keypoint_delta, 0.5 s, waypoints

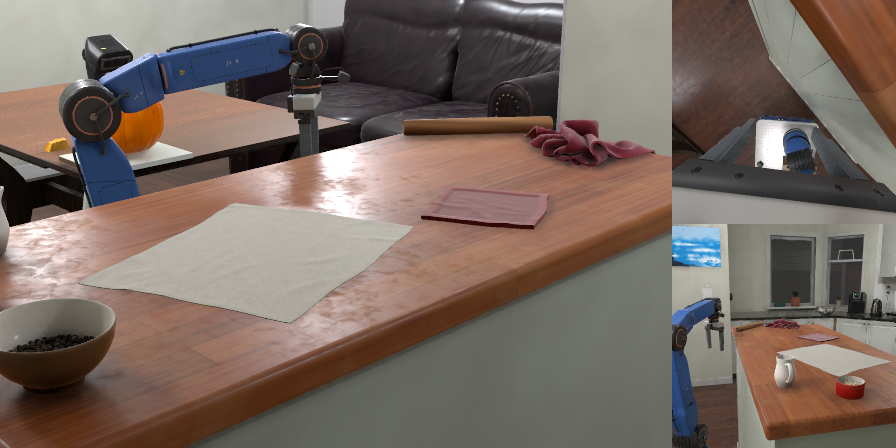R -66 571 2178, 3 100 -1, -10 -1 -99, 103. Camera 1568, 0 31 95, 100 1 0

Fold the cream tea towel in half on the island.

R454386466530498475499498511
